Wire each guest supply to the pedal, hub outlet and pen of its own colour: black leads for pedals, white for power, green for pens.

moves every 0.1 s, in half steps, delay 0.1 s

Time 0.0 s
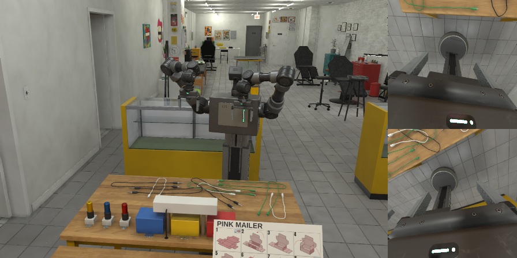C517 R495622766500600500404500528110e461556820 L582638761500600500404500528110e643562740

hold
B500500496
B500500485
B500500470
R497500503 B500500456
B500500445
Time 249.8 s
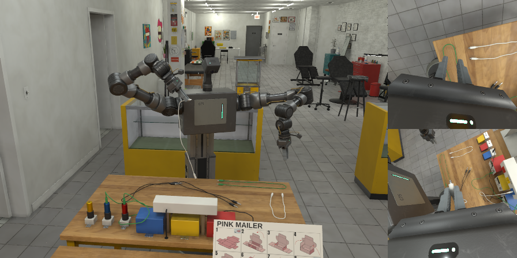C517 R492589682564577498480514403010e395570699 L643682703512599493449500414023e676592746

R453548469511518500500
R468554459510520498500
R486562449512524497500
R503574439514526496500
R517580431514528496500e498532481
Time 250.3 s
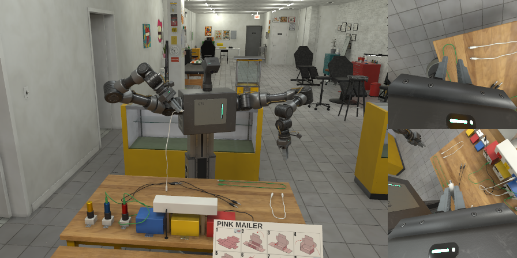C517 R486604671565576494463525411010e390581699 L643682703512599493449500414023e676592746

R523584426513528494500
R525584425512530492500
R526586427512530492500
R524588428511530495500
R521590435511530500500
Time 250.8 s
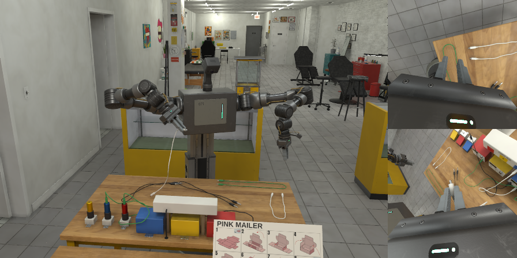C517 R491626652566574487444537426010e392589691 L643682703512599493449500414023e676592746

R519596445511532504500e524522465
R519604459510532508500e529518463
R517610470510532513500e536516457
R514612478509534516500
R511614480507534516500
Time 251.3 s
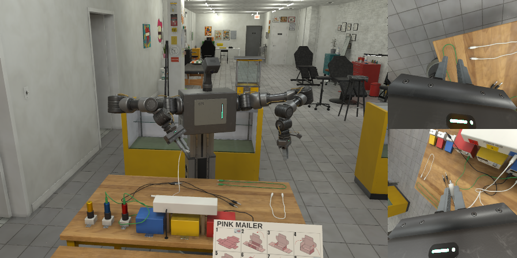C517 R495649643557579478426538445010e398593683 L643682703512599493449500414023e676592746

R510616482507534515500
R510616482505534511500e546540457
R510616482503534507500e548542461
R510614482502534505500
R506612480502534504500
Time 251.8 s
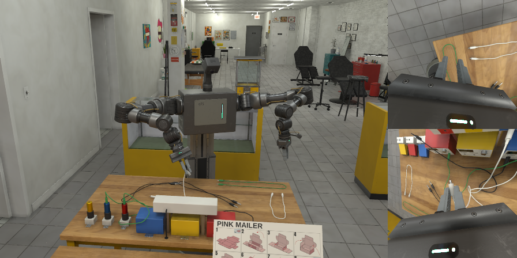C517 R498681638539586467409532475010e412605670 L643682703512599493449500414023e676592746

R504610474498534501500
R501610469497534497500
R501608462496534495500e530574489
R496600458494530496500e527564492
R496586453494524496500
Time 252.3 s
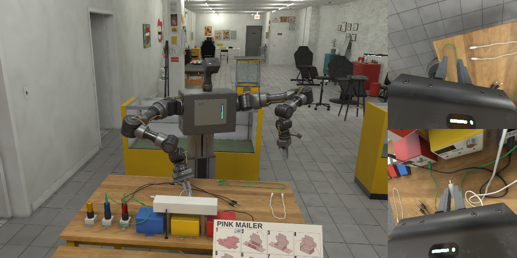C517 R498706630530585457405533499010e419620666 L643682703512599493449500414023e676592746

R497570449494518496500
R495556445497512497500
R494538448497506499500
R496526453499502498500
R498514466
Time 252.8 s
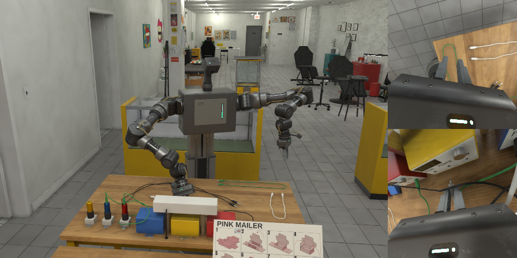C517 R497722617526583451407534509010e425632665 L643682703512599493449500414023e676592746

R499508478
R500504489
hold
hold
hold
R499498492
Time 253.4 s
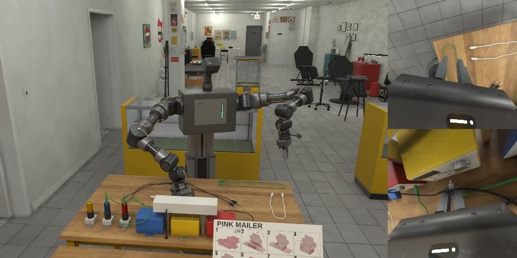C517 R497723614526583451407535509010e426633665 L643682703512599493449500414023e676592746

R497498484
R497498484
R499500487
R499500487e506492495
R500500489
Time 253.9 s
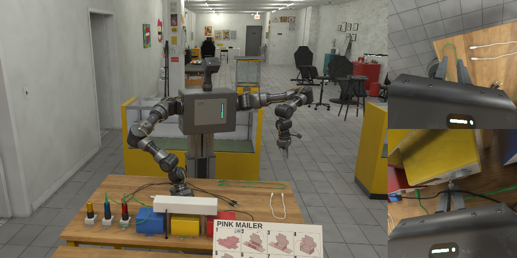C517 R496723611526583451407535509010e427633665 L643682703512599493449500414023e676592746

R498498490
R499498487
hold
hold
hold
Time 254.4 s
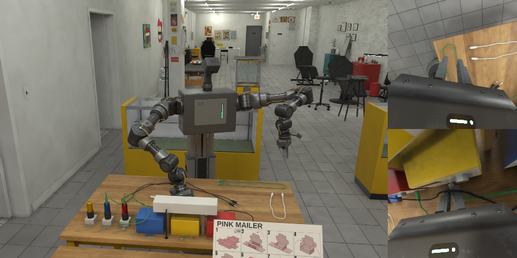C517 R496723610526584452407535509010e428632664 L643682703512599493449500414023e676592746

R499498487
R498498481
R496498477
R497498475
hold
hold
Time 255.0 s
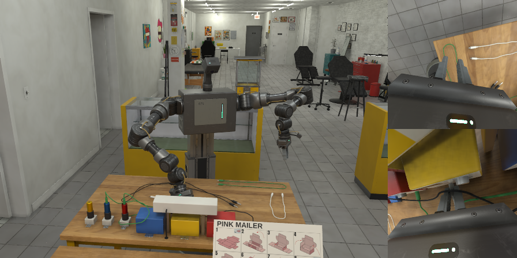C517 R496723608527584453407535509010e429632664 L643682703512599493449500414023e676592746

hold
hold
R498500481
R497500479
R498500477
R497500479
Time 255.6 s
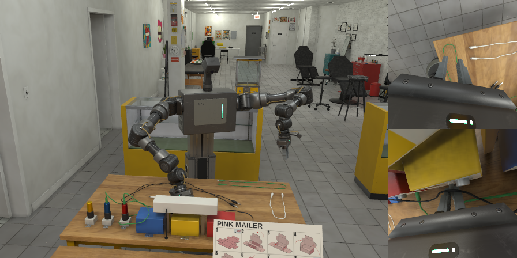C517 R496723608527584453407535509010e429632664 L643682704512599492449500414023e676592746

R498500486
R499498494
R499498498
R501498502
R499498503
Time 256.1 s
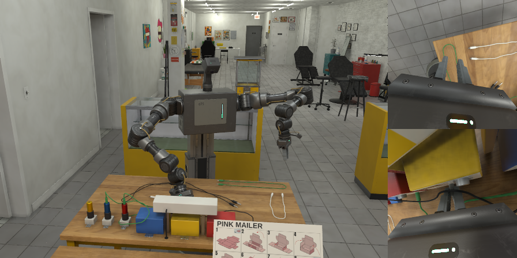C517 R496723608526584452407535509010e428632664 L643682703512599493449500414023e676592746

hold
hold
R499498503500500500513
hold
hold
hold
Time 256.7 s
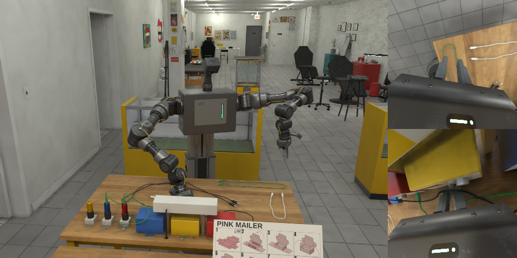C517 R496723608526583452407535509021e428632664 L643682703512599493449500414023e676592746

hold
hold
R502496505
R502488510
R502476519
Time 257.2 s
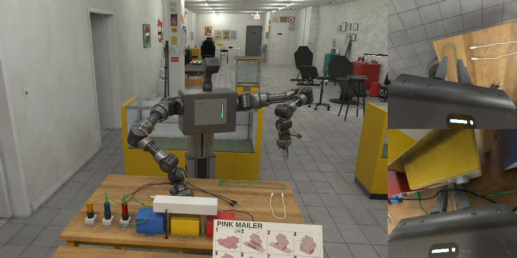C517 R496722609526583451407535509023e428632664 L643682703512599493449500414023e676592746

R501468526500498500500
R502466530500492500500
R502470528501484502500e482476504
R501478522502474504500e482476504
R500486515502466504500e482476504
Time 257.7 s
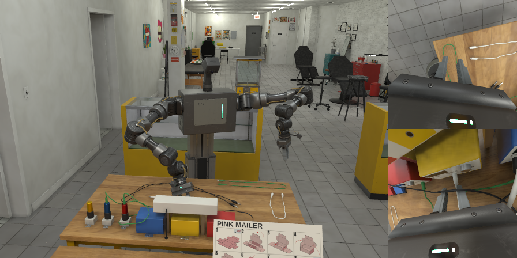C517 R497715616530584454406534500023e423627665 L643682703512599493449500414023e676592746

R501494513502462504500
R500494511502460504500
R500496511502458504500
R499496512502458504500
R498496510502460504500
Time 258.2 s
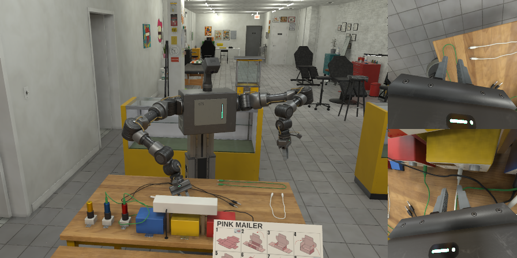C517 R497714618540585466410531471023e420624666 L643682703512599493449500414023e676592746

R498496510500460504500
R498496510500458504500e506484495
R499496512500458504500e508482494
R498496510500458504500e512484492
R497498512500458504500e514486492
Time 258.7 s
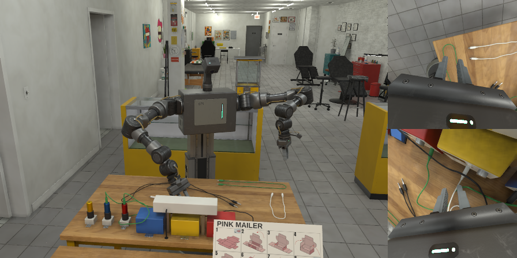C517 R496713621546587482425528441023e421620666 L643682703512599493449500414023e676592746

R496496511500460504500e515482493
R496496511500460504500e518484492
R496496511499458503500e520484491
R498496510497458503500
R496496511497460503500
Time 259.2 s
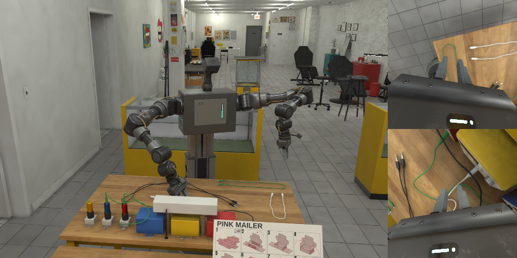C517 R495712624547589500453525415023e426616663 L643682703512599493449500414023e676592746

R496494511497460503500
R494496511498460505500
R493496510497458503500
R495496509497458503500e529494487
R494498511497458503500
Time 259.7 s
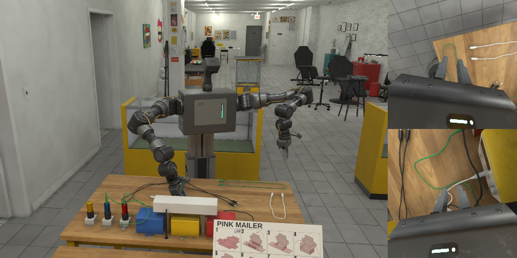C517 R494711626542590512481522404023e431613661 L643682703512599493449500414023e676592746

R496496511497460503500
R493496510496460502500e527494492
R494496507496460502500e529496491
R493498508496458502500e530498489
R493500510496458502500e531500495
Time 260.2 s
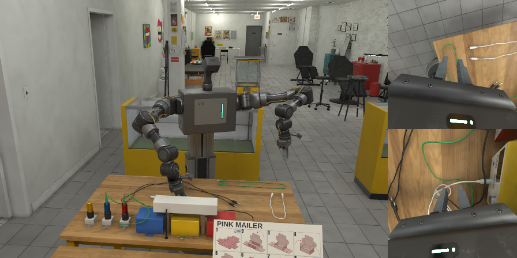C517 R493710629533591524519518404023e440611658 L643682703512599493449500414023e676592745

R493498508496458502500e530502493
R493500510496460502500e529502496
R493502508496460502500e532500492
R493502508496458500500e530498493
R493504508496458500500e529500496
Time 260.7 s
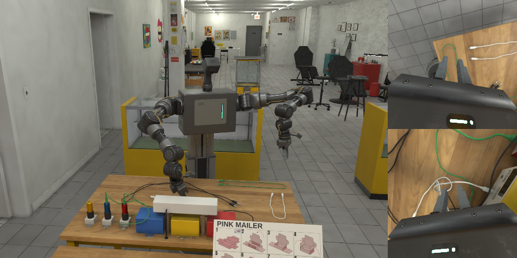C517 R491710630523592530549516414023e445612657 L643682703512599493449500414023e676592746

R494504507496458500500e524506496
R494502507496460500500e523504496 Le500500500
R493502508496460500500e521506497
R492500506495460498500e518498496
R493506508496458500500e522504499
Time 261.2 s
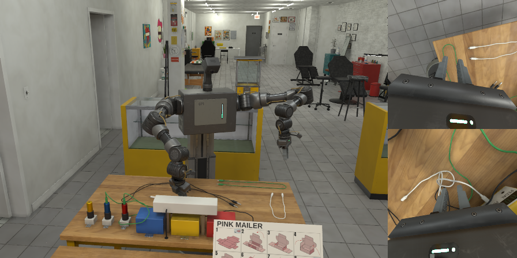C517 R489710632513594533576512436023e451612656 L643682703512599493449500414023e676592746

R494504505497458499500e519500498
R494504507497458497500e517498499 Le502502504
R494502507497458497500e515494500
R494498505497460497500e513496499
R492506506497460497500e509504500
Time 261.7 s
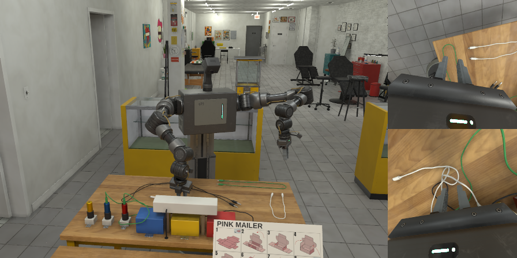C517 R488711634502594533594509468023e456612655 L643682703512599493449500414023e676592746

R493504503497460497500
R494502505497458497500
R494502507498458496500e507496501
R495502504498460496500e504504498
R495502504498460496500
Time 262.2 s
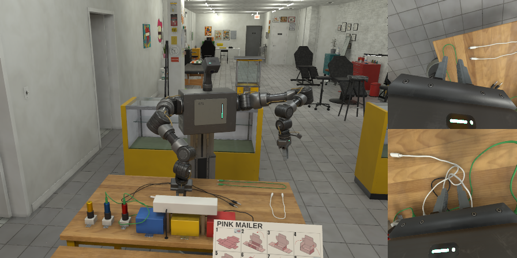C517 R486712635494595530600506503023e458611655 L643682703512599493449500414023e676592745

R494504505498458496500
R494502505498458496500
R494502505498460496500e496502500
R495502504500460496500
R494504505500460496500
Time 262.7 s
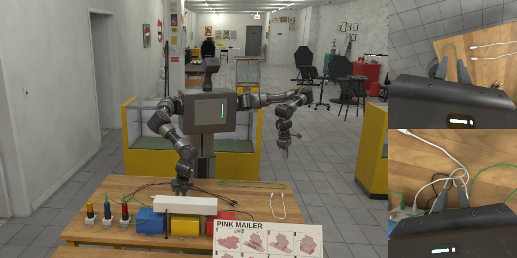C517 R485713636487596525591502541023e458611655 L643682703512599493449500414023e676592746

R495502504500462496500
R497502503498470496500
R499502503499478498500
R498500501499486498500
R498500501502492499500
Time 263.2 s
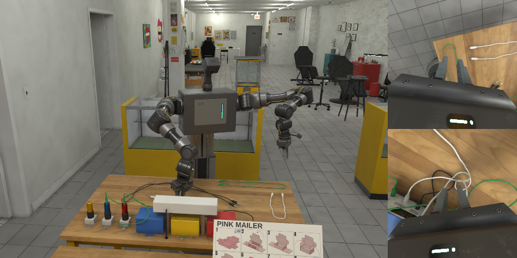C517 R484714637484597520579500562023e458609655 L643682703512599493449500414023e676592746

Re497506497
R500500500500500500500
hold
hold
R499490507
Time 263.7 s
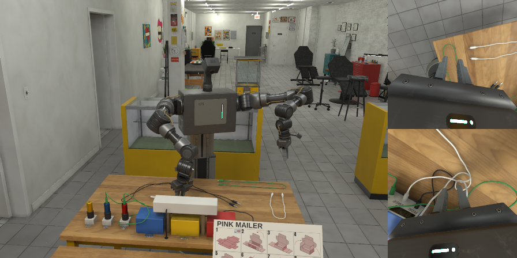C517 R484713637484597520578500562023e458610655 L643682703512599493449500414023e676592746

R500480515
R502462528
R498450540500498500500
R488448551500494500500
R471456557500488500500
